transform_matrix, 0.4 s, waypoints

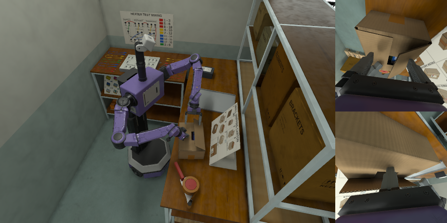R 528 -95 133, 24 60 -76, -93 38 0, 0. L 507 15 160, 24 -45 -86, 84 54 -5, 94. Base. Camera 927 -859 1276, -42 56 -72, 81 59 -1
right matrix: -0.290 -0.926 0.242 0.528 -0.705 0.378 0.600 -0.095 -0.647 0.003 -0.762 0.133; gripper: 0.000
left matrix: -0.490 0.838 0.239 0.507 0.710 0.543 -0.449 0.015 -0.506 -0.050 -0.861 0.160; gripper: 0.094
base: 0.000 0.000 0.000

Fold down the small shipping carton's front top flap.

right matrix: -0.293 -0.927 0.235 0.527 -0.708 0.376 0.598 -0.096 -0.643 0.008 -0.766 0.129
left matrix: -0.472 0.840 0.269 0.500 0.726 0.543 -0.422 0.010 -0.500 -0.003 -0.866 0.132
